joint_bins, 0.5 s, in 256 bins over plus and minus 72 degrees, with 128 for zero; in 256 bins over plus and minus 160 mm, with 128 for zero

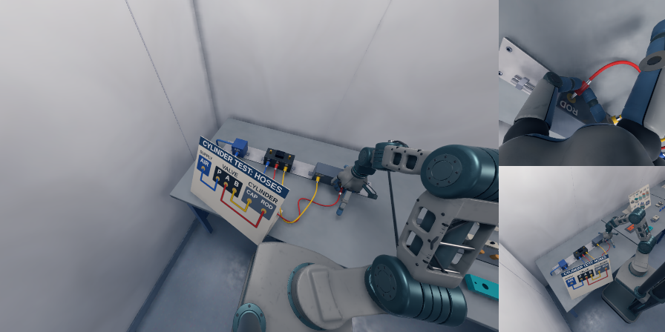R joints 68 -75 29 112 2 34 -78, 506 -120 843, 8 -2 -100, 12 99 -1, 8, tips 0 -13 156, 126 0 136, 0 13 156, -127 0 135. Torso joints 581. Base. Camera 11 185 1544, 57 18 -80, 30 -96 0

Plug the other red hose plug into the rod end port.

126 131 129 124 128 131 127 0 128 128 128 128 128 128 128 128 128 126 128 127 128 128 128 128
